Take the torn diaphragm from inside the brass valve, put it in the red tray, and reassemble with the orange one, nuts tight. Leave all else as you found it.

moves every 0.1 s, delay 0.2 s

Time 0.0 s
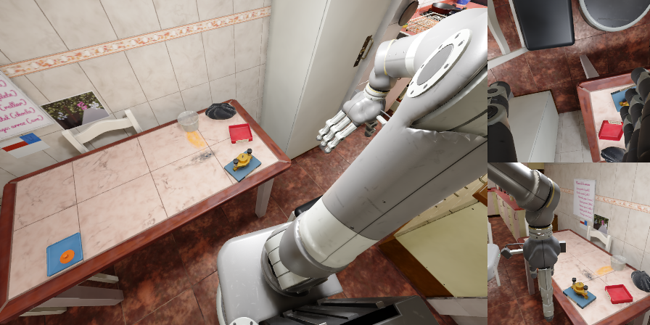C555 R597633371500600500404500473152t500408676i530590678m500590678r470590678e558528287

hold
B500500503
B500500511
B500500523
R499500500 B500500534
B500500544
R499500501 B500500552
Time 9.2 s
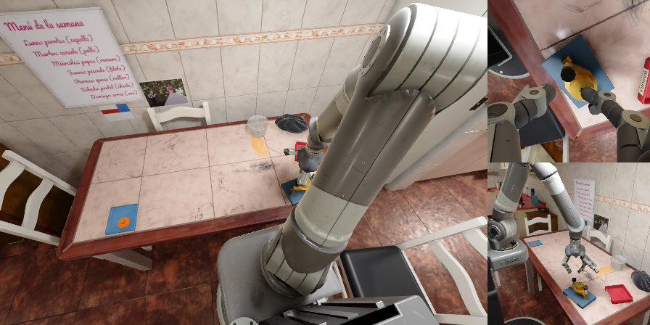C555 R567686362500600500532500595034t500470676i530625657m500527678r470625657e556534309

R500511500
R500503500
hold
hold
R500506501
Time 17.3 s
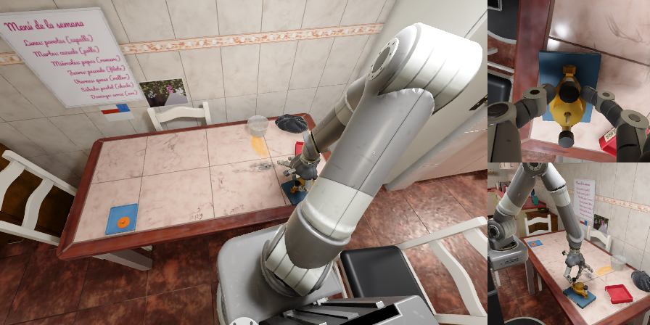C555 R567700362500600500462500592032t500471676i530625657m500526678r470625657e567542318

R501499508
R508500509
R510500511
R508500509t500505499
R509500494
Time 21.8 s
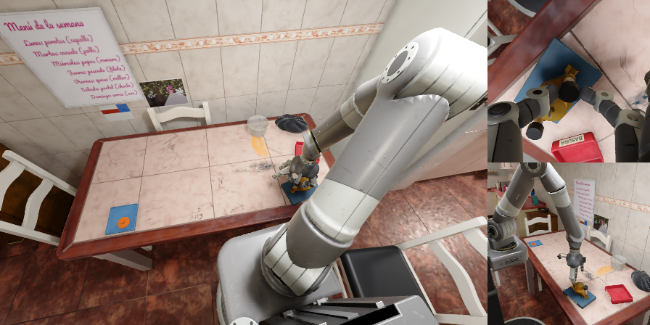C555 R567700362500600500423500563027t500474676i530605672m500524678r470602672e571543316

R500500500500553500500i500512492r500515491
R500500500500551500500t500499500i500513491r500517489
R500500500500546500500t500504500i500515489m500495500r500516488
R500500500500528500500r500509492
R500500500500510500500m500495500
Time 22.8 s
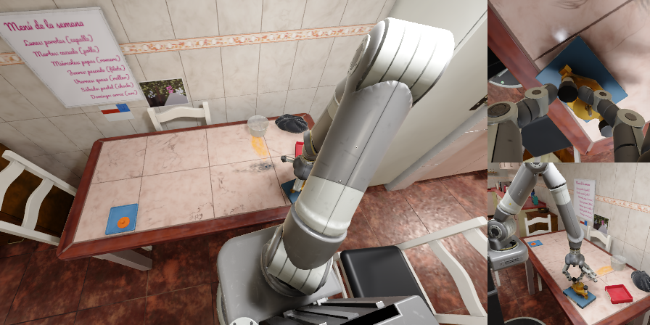C555 R567700362500600500538500593025t500473676i530624658m500522679r470625657e560541321

R500499500500447500500i500492506m500475489r500492506
R500498500500446500500i500495504r500492506
R500498500500447500500i500498501r500492506
R500498499500449500500r500492505
R501497499500453500500i500499500r500492505
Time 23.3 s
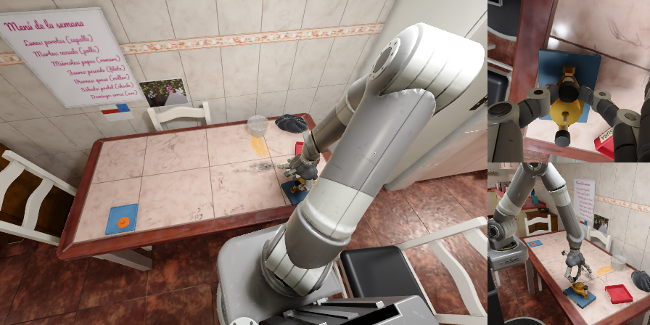C555 R566700362500600500447500585022t500476675i530609670m500521678r470614665e568542317

R501498500500471500500i500495503r500492505
Ri500493504r500492505
Ri500493504r500492504
hold
Rt500511496m500481493r500498501
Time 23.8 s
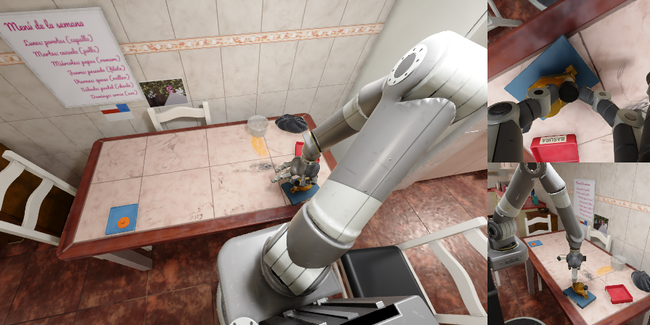C555 R566700362500600500406500534021t500476675i530605672m500521678r470603672e574544315

R501499499t500504499i500501499m500493498r500502499
R501500499500505500500t500499500i500502499m500501500r500504498
R500500499500523500500t500498500m500502500
R500500500499541500500t500496500m500502500r500502499
R500500500499550500500t500496500m500502500e486497506
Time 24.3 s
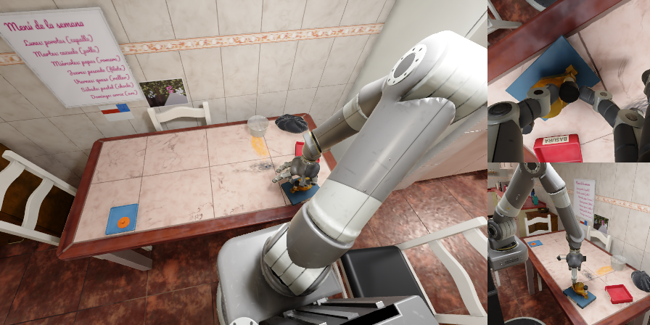C555 R567700362500600500409499542024t500476676i530602673m500523678r470600674e574544315

R500500500500553500500m500502499
R500500499500554500500i500508495m500503500r500509495
R499500500500553500500i500514491r500515491
R499500501500551499500i500514490m500501500r500516489
R500500500500546500500t500504500i500515488m500495500r500516488
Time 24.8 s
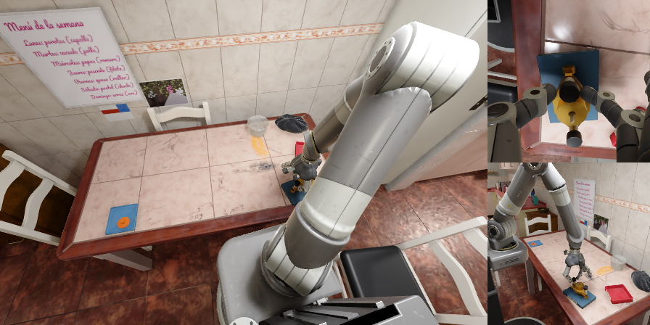C555 R567700362500600500485500599032t500471676i530607671m500526678r470606671e566542319

R500499500500528500500
R500500499500510500500t500504500m500495500
R500500500t500501500m500495500
R500500500500496500500m500498499
R500500500500477500500t500506498i500502498m500489496r500499501e510501496
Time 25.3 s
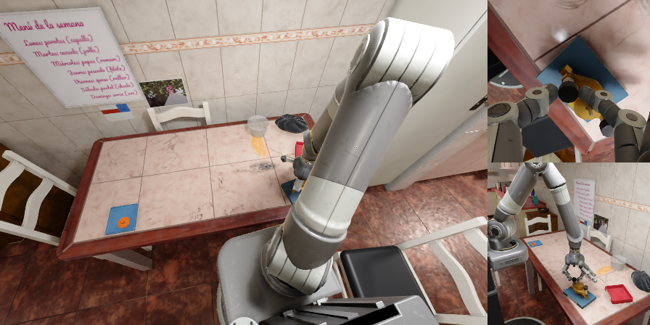C555 R567700362500600500541500591025t500474676i530621661m500523678r470624658e559541321

R500499500500458500500t500513496i500498502m500481492r500495504
R500499500500449500500t500517494i500494505m500475490r500491507
R500499499500447500500i500492506m500476490r500491507
R500498500500447500500i500492506m500475490r500492506
R500498500500447500500i500493505r500492505
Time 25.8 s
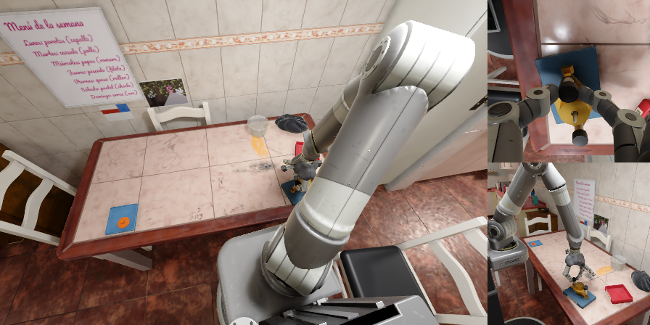C555 R566699362500600500477500597022t500476675i530618663m500521678r470617663e564542319

R500498499500448500500i500493504r500492505
R500498499500453500500r500492505
R501498499500472500500i500495503r500492505
R501498500500491500500i500493504r500492505
hold
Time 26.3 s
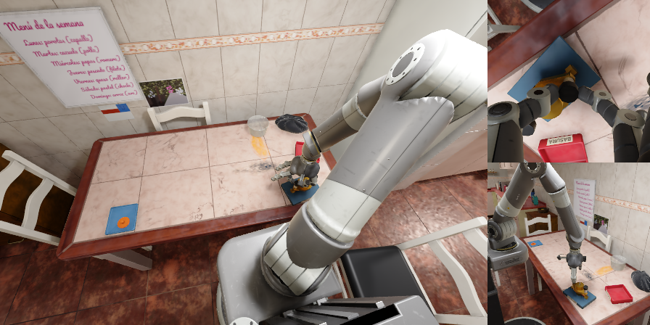C555 R566699362500600500407500538022t500476675i530606671m500521678r470606671e573543315

hold
R501499499t500511496m500481493
R501500499500505499500t500504499i500501499m500493498r500501499
R500500499500523499500t500499500i500502499m500501500
R500500500500541500500t500498500m500502500e490497504
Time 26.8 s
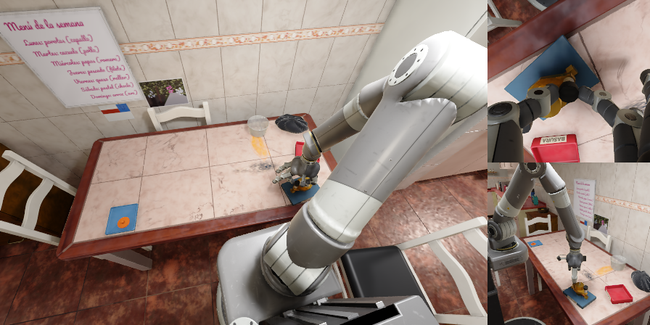C555 R566699362500600500407500536022t500476675i530600674m500521678r470599675e574544315

R500500500499551500500t500496500i500502499m500503500
R500500499499553500500t500496500m500503500r500501500
R500500500500553500500t500498500
R500500500501553500500t500499500i500507496m500502500r500508496
R500500500500552500500t500499500i500514491r500514491
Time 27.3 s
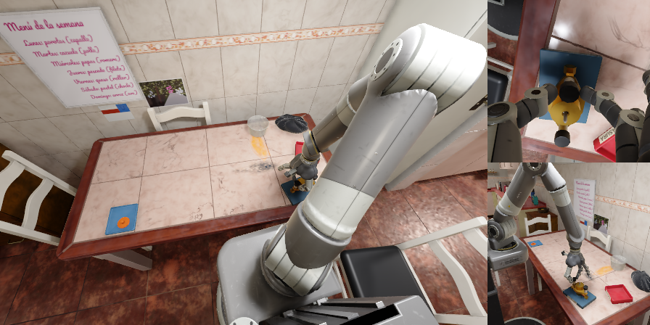C555 R567700362500600500464500593030t500472676i530602673m500525678r470601674e568542318

R499500500500546500500t500504500i500521485m500495500r500522484
R500500500500528500500
R500500499500510500500t500505500m500494500
Rt500501500m500494499
R500499500500496500500t500503499m500493498r500501499
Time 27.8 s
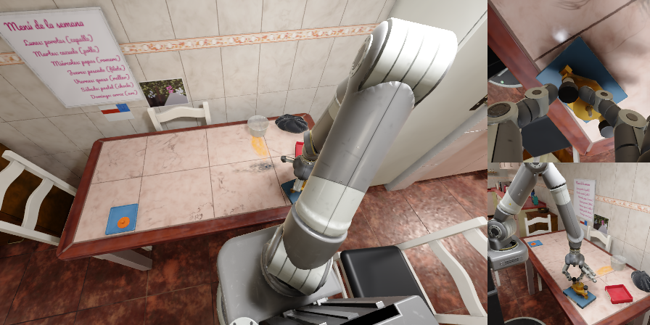C555 R567700362500600500540500592026t500474676i530623659m500523679r470623659e560541321

R500499500500478500500t500509497i500498502m500484494r500497503
R500499500500458500500t500515495i500494505m500476490r500493506
R500499500500449500500t500516494i500490508m500475489r500492506
R500499500500447500500t500517494i500491507m500474489r500492506
R500498499500447500500i500492506r500492506e519503491
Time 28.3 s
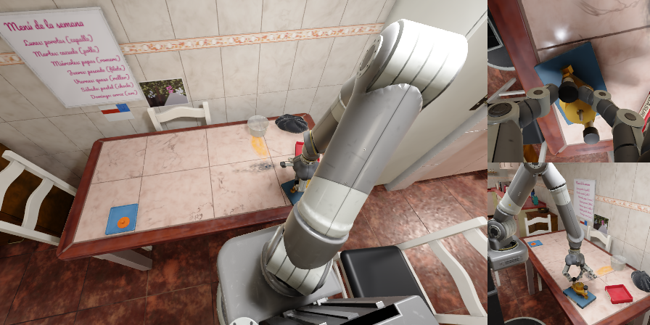C555 R566700362500600500497500600022t500476676i530620661m500521678r470620661e562541319

R500498499500447500500t500516494i500492505r500492505
R501498500500448500500i500492505r500492505
R500497500500453500500i500493504r500492505
R500499500500472500500i500493504r500492505
R500500500500491500500i500493504r500492505
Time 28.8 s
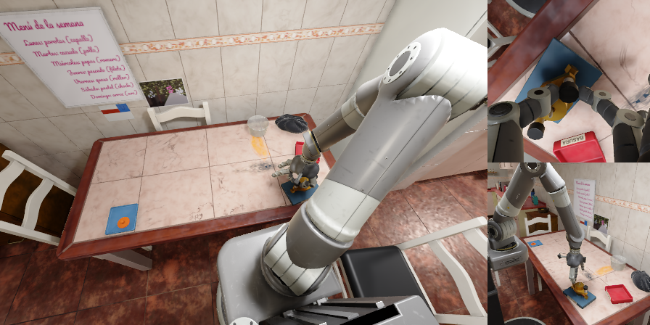C555 R567699362500600500413500550021t500476675i530607670m500521678r470608669e572543316

Ri500494503r500493504
hold
R500499500i500497501
R500494500i500497501
R499489499
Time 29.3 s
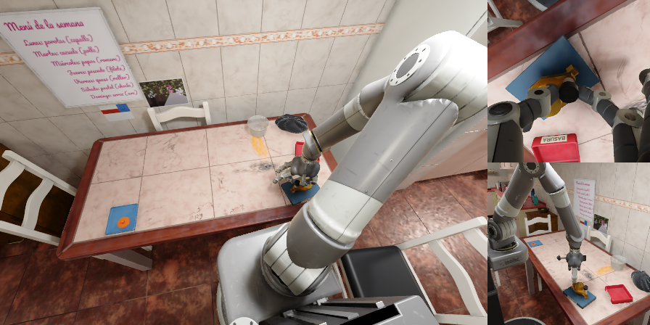C555 R566699362500600500406500535021t500476675i530598675m500521678r470599675e574543314

R494487497500504500500i500497501r500499500
R488488495500509500500
R482492493500513500500
R477497490499516500500r500497501
R475500490499517500500
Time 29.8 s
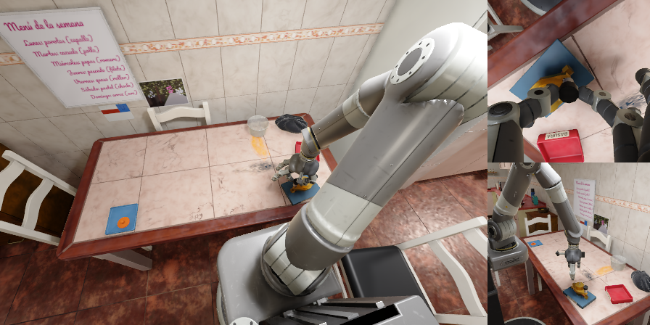C555 R563693361500600500410500544021t500476675i530594676m500521678r470597675e571540311

R476504490500517500500
R477516490500516500500
R481529492500514500500
R488538496500508501500
R495539498500503501500
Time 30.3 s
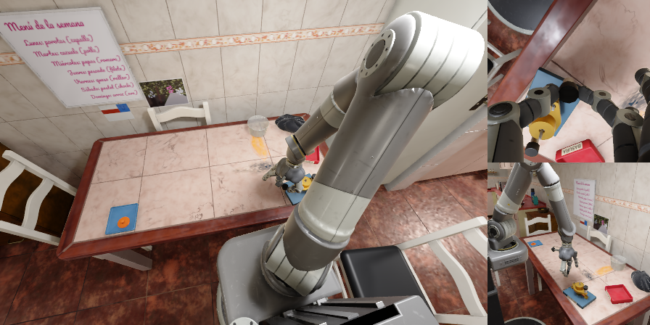C555 R550698356500600500428500570021t500476675i530594676m500521678r470595676e560538315

R499530499500501500500
R500519499
R500509499
R500502500
hold
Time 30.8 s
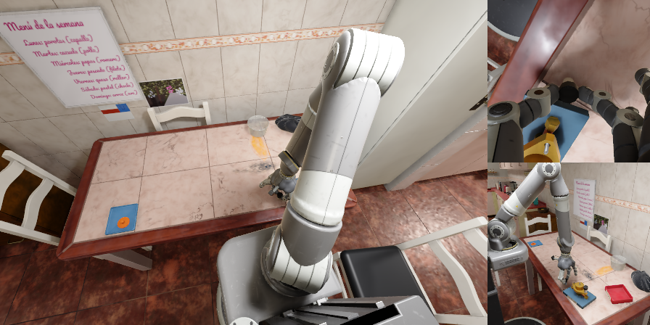C555 R548714354500600499432500574021t500476675i530594676m500521678r470594676e554548333

hold
R500502500
R500505500
R500507500
R501506500t500512496m500480492
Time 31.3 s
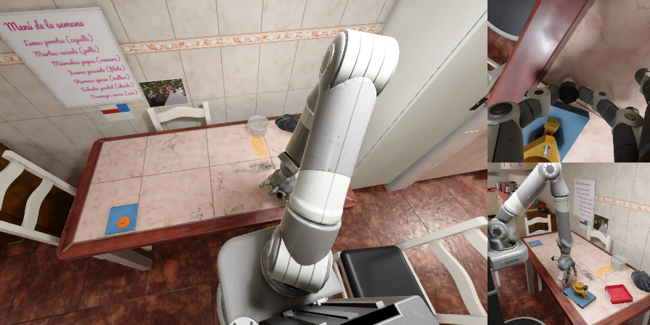C555 R548715354500600500432500573021t500476675i530594676m500521678r470594676e553549334

R500503500t500504499m500493498
R500501500500499500500t500499500m500501500
Rt500498500m500502500
R500500500t500497500m500503500
Rt500496500m500504500
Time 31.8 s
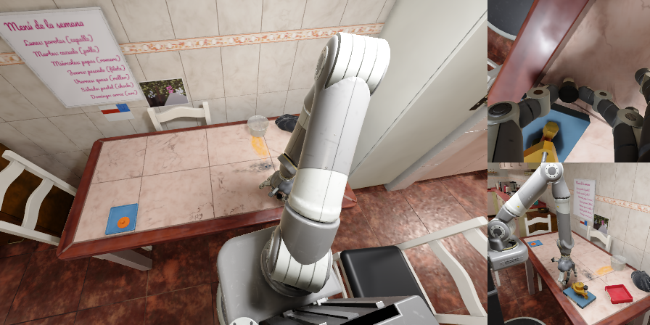C555 R548717354500600500431500573024t500475676i530594676m500523679r470594676e552551337

Rt500495500i500514493m500505500r500515492
Rt500497500i500517491m500503500r500517491
Rt500499500i500517490r500520488
R500499500i500516489r500516489
R500493500i500514490r500513490
R500484499t500499500i500511492r500509493
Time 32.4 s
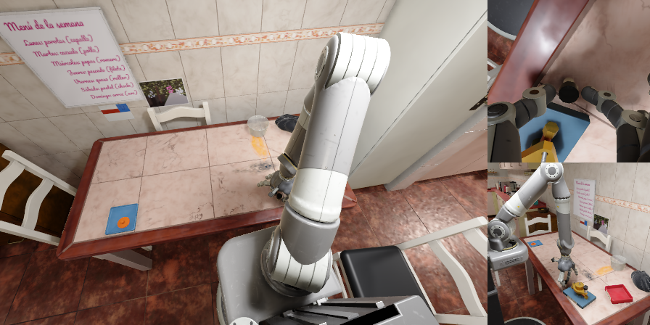C555 R548717354500600500431500573034t500470676i530609669m500528679r470610668e552551337

R500472500i500506495r500505495
R501462500
R503454501500502500500r500501499
R507453503500506500500i500502498e511475451
R514466505500511500500i500503497
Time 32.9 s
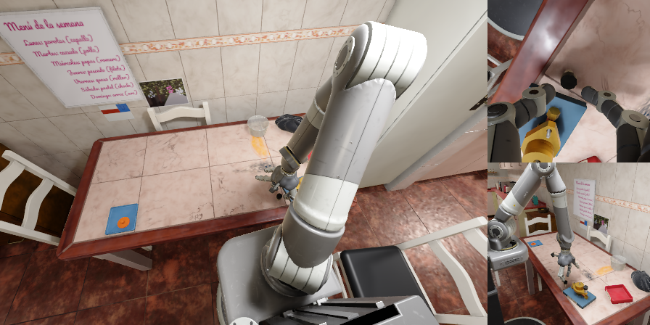C555 R548705354500600500431500573035t500470676i530623659m500528679r470623658e557543324

R520481508499516501500
R522492511499518501500
R522498510500518500500
R522500509500518500500
R522500509500518500500
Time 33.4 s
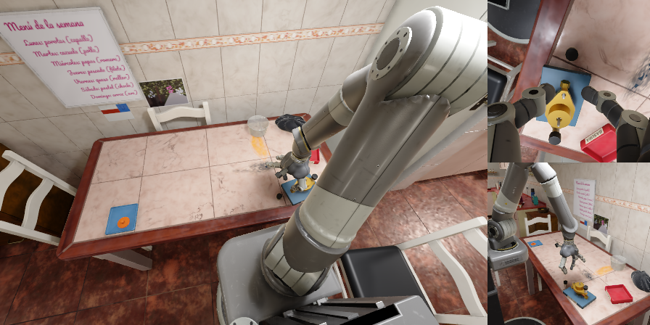C555 R556690358500600500450500587035t500469676i530622659m500528679r470624657e561535308

R523500509500517500500
R522500509500517500500
R521500509500518499500
R522500509500518499500
R522500510500517500500
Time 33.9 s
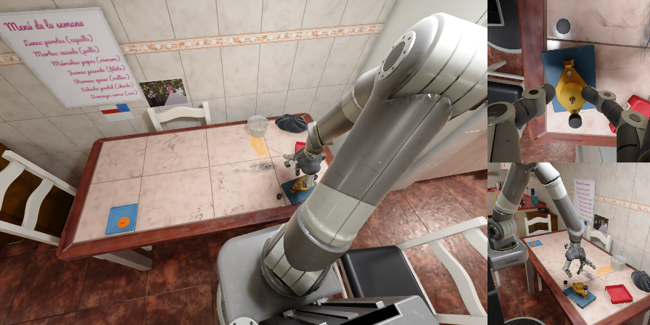C555 R568690363499600500482500598035t500469676i530622659m500528679r470624657e565537310

R522500509500517500500
R522499509500517499500
R521500509500517500500
R520501509501516500500
R519504507501515499500
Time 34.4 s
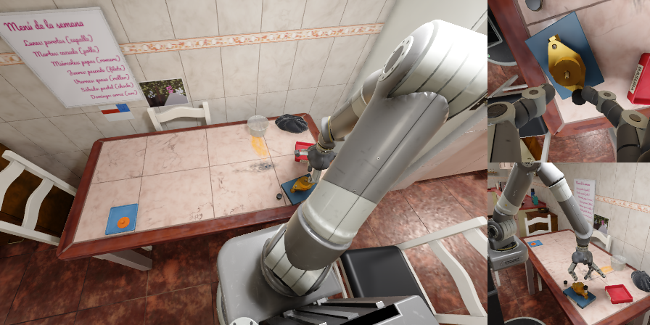C555 R581690368500600499517501599035t500469676i530622659m500528679r470624657e568540313

R512509505500510499500
R505513502500504500500e509509508
R501509501e507506503
R501503500
hold
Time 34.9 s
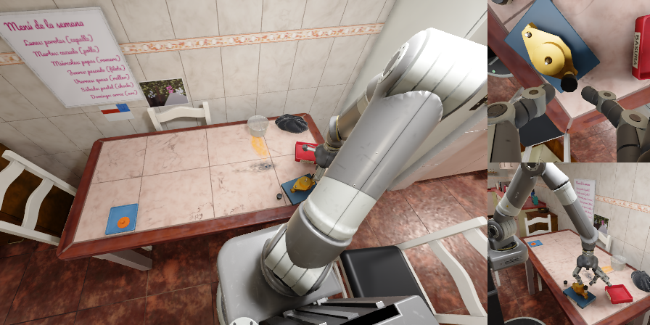C555 R589693371500600500539501592035t500469676i530622659m500528679r470624657e572544317

hold
R499505500500501500500
R499510500
R499513500
R500512500t500504500i500503497m500495500
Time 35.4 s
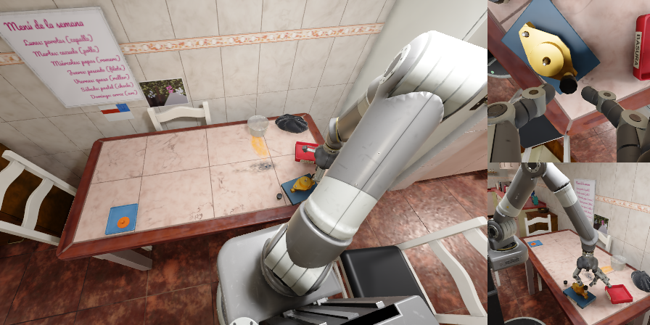C555 R589695372500600500539500592035t500469676i530622659m500528679r470624657e572544318

R500507500t500505500m500494500
R500502500500499500500t500505500m500494500
Rt500505500i500503497m500494499
Rt500505500m500499499
Rt500501500m500497499
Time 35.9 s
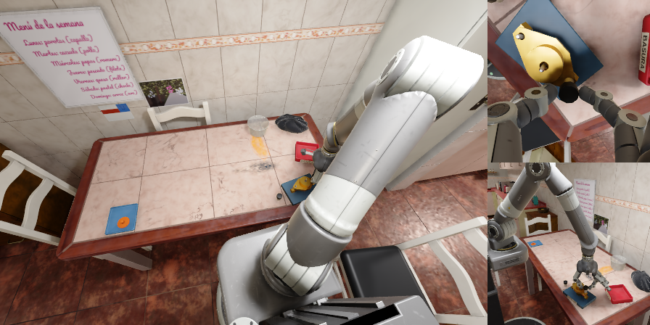C555 R589700372500600500539500592027t500473676i530622660m500523679r470624657e574547321

Rt500512496i500502499m500479492r500497503
Rt500524489i500498501m500460480r500493506
Rt500533483i500494505m500449469
R500499500500496500500i500492506m500451470r500492506
R500499500500479500500i500492506m500451470r500492506
R500499500500461500500t500532484i500492506r500492506
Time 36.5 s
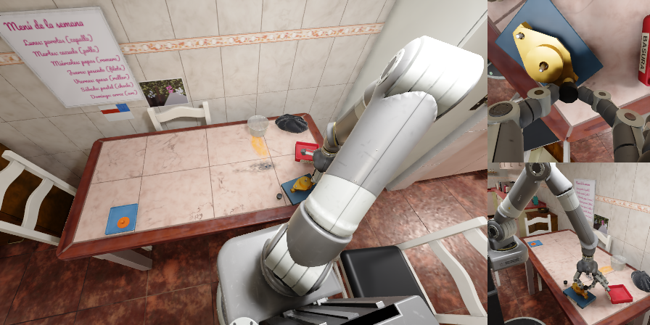C555 R589700372500600500538500592020t500477675i530619662m500520678r470619662e574547321

R500499500500451500500i500492505r500492505
R500499500500448500500i500492505r500492505
R500499500500447500500r500492505
R500499500500447500500i500494503r500492505
R500499500500449500500e518506490
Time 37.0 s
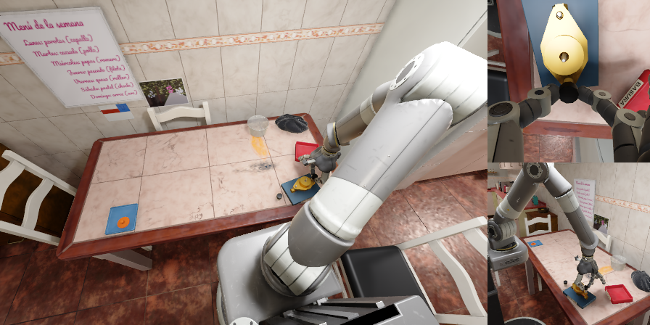C555 R589700371500600500468500595020t500477675i530606671m500520678r470608670e580548317

R500499500500455500500i500495503
R500499500500473500500i500495502
Rt500525489m500461480
Rt500509497i500500499m500485495
R500499500500506500500t500499500i500504498m500501500r500501500
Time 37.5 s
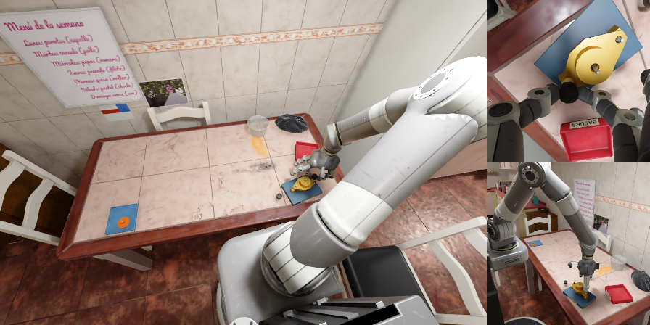C555 R588700371500600500408500538020t500477675i530600674m500520678r470600675e588551313

R500500500500523500500t500498500m500502500
R500500500500541499500t500497500m500503500
R500500500499549499500t500496500m500503500
R499500500500546500500r500499500
R500500500500528500500i500505497m500503500r500505497
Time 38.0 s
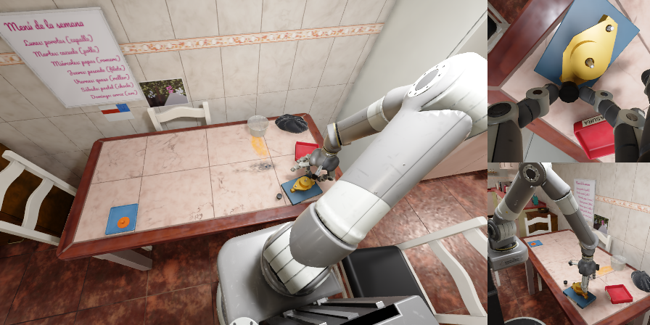C555 R589700372500600500425500567026t500474676i530601673m500524678r470601674e584550315

Ri500514492r500513491
R500500500500501500500i500516490r500516489
Ri500515489r500515489
Ri500507494r500513490
Ri500509492r500509493
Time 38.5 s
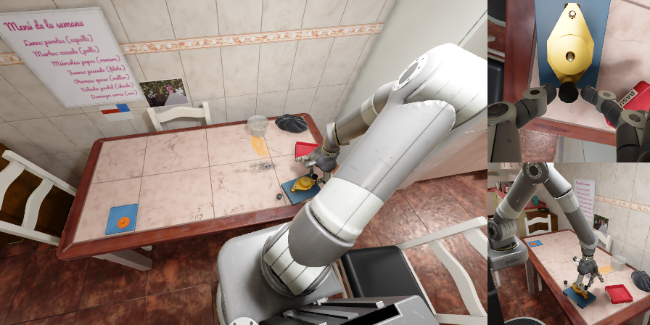C555 R589700372500600500462500592032t500471676i530614666m500527678r470611668e580549317

R500500505t500499500i500509492
R501500510r500502498
R504500512i500505496e507506502
R507500512t500502500i500505496e508507502
R507500513i500503497r500503497
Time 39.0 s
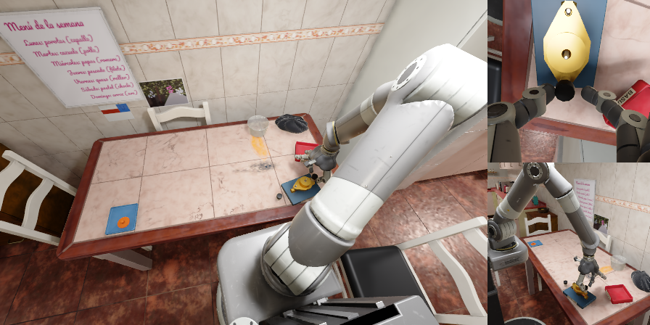C555 R589700374500600500462500592035t500469676i530621660m500527679r470624658e580549318

R504500509t500505499i500501499
R508500489t500506499i500501499
R512499470
R505499476t500502500
R494500493t500499500
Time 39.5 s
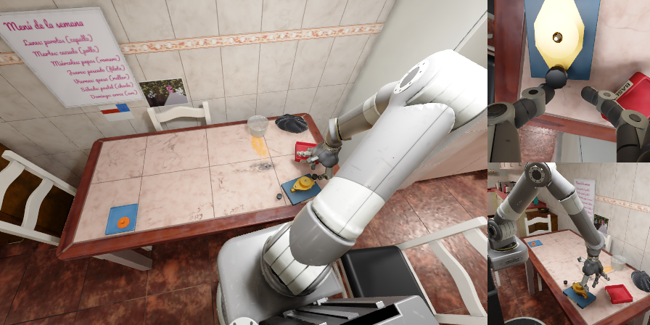C555 R593700375500600500461501592034t500470676i530623659m500527679r470622659e583551317

R488501500
R486500498m500499499
R487499494m500497499
R488500492
R490500491m500493498
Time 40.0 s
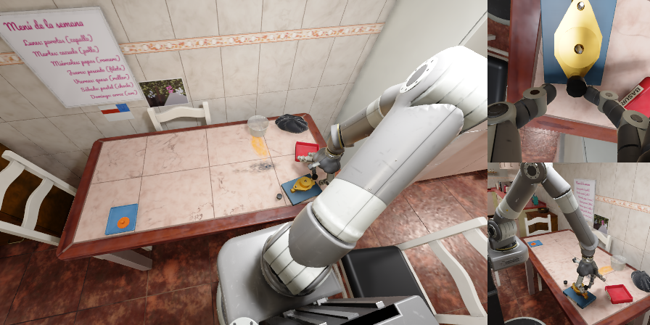C555 R591700370500600500462500592037t500471676i530623658m500531679r470622659e582548315

R491500492m500492498
R489500506m500491498
R489500521m500492498
R497501519m500498500
R507500508m500502501
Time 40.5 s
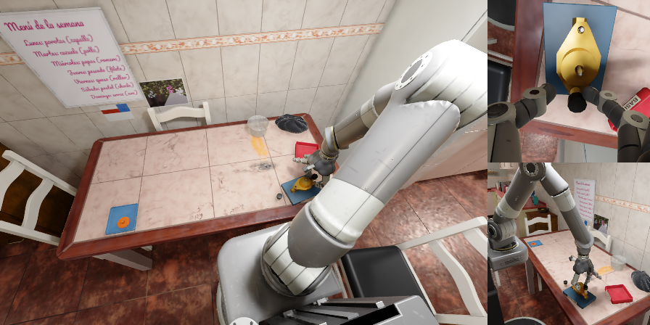C555 R585699368500600500462500592033t500471676i530623658m500527678r470622659e579547316

R513499504m500503501
R515500507
R513500510
R510499511t500504499m500501500
R506499512t500506499
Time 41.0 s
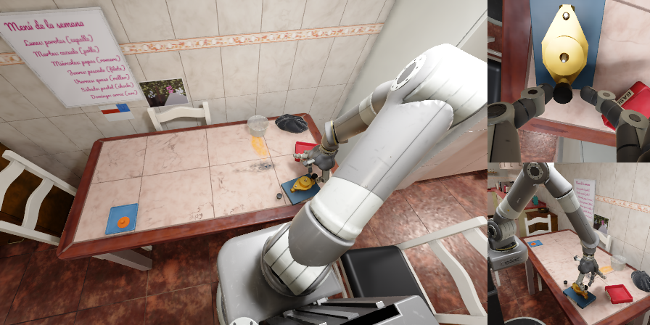C555 R588700374500600500462500592036t500467676i530623658m500526678r470622659e580549318

R504500509
R508500489t500507499
R511500470
R505499476t500502500
R495499493t500499500
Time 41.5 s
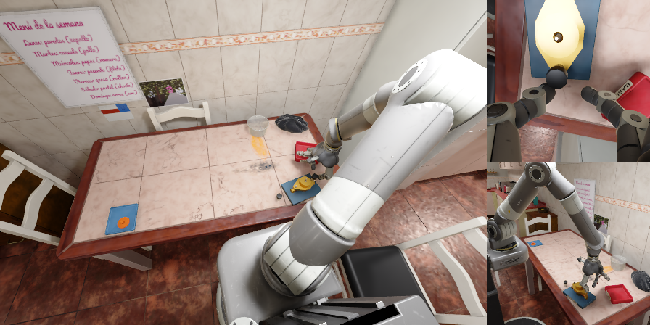C555 R593700375500600500461501592033t500471676i530623658m500527678r470622659e583551318

R489501500t500498500
R486500498
R487500494t500498500m500497499
R488500492m500495499
R490500491m500493499
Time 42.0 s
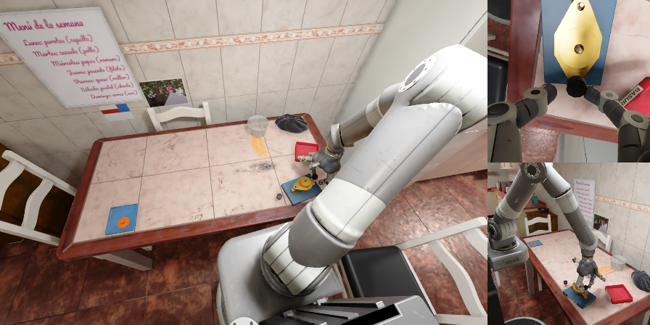C555 R591699370500600500462500592036t500472676i530623658m500531679r470622659e581548315

R492500492m500492499
R490500506m500491498
R489500521m500492498e500507511
R496501519m500498499e504507508
R507501508m500502501e506505502
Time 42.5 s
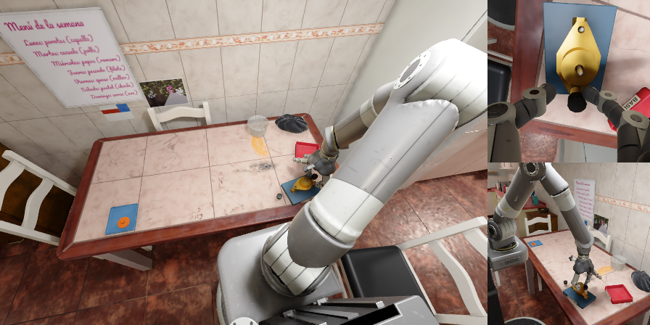C555 R585699368500600500462500592033t500470676i530623658m500527678r470622659e578546316

R513499504m500503501e507503499
R514499505t500502500m500503501e506503499
R508500500
R502500493t500504499
R500499493t500504499
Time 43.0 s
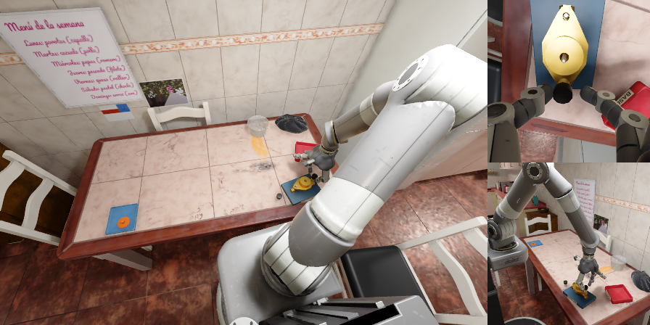C555 R588700374500600500462500592035t500468676i530623658m500526678r470622659e581549318

R500500497t500502500
Rt500500501
Rt500499500
R500500499
R503500496
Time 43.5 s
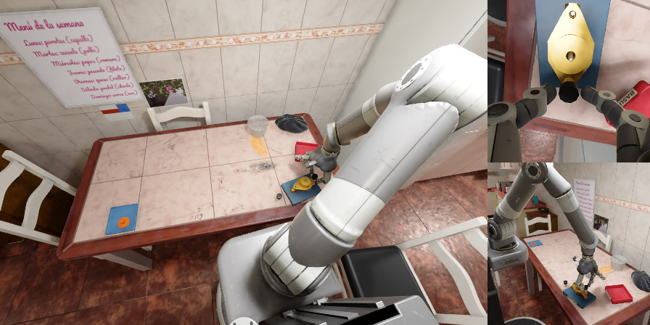C555 R589700371500600500462500592032t500471676i530623658m500527678r470622659e581549316

R505500493
R499500492
R493500491
R491500490m500495499
R492500492
